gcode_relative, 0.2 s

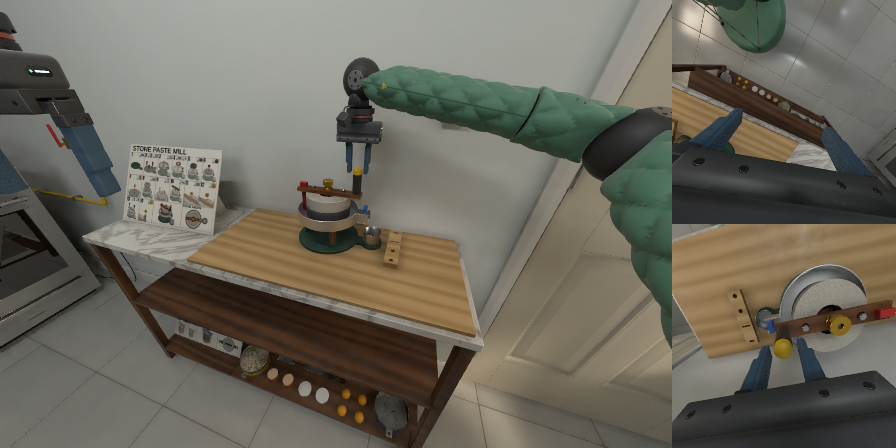R 773 -14 258, 0 0 -100, 25 97 -1, 36. L 376 347 354, 0 0 -100, 0 100 0, 110. Camera 150 9 446, 86 5 -51, 6 -100 0

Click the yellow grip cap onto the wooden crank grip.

T1 G91 G1 X-0.8 Y0.8 Z12.6 A0.4 B-0.4 C0.0 S36.0
